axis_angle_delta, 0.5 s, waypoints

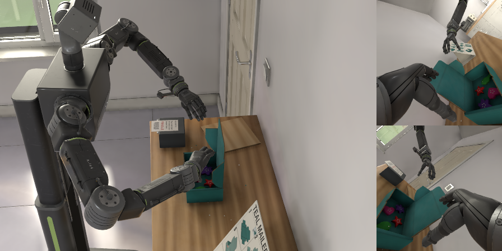R 474 -86 214, 29 48 -83, 14 84 53, 81, tips 12 -10 103, 18 88 105, 3 89 105, -11 90 102, -23 86 87. L 429 193 213, 43 -36 -83, -40 75 -53, 81, tips 13 11 103, 17 -90 104, 4 -89 105, -11 -90 102, -24 -88 86. Base. Camera 548 -1411 1397, -7 79 -60, 100 8 -2

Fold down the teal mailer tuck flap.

right position: 2.0 6.0 1.8; rotation: 0.55 -0.12 -0.82 18.7; gripper: 6.4; thumb: 0.0 1.8 0.3; index: 0.0 -0.9 0.2; middle: 0.0 -0.7 0.1; ring: 0.0 -0.6 0.0; little: 0.0 -0.2 0.1
left position: 4.0 2.0 -2.4; rotation: -0.93 -0.03 -0.36 19.3; gripper: 7.3; thumb: 0.0 -0.7 0.2; index: 0.0 0.7 0.1; middle: 0.0 0.6 0.0; ring: 0.0 0.7 0.0; little: 0.0 0.4 0.2
base: 0.0 0.1 0.0
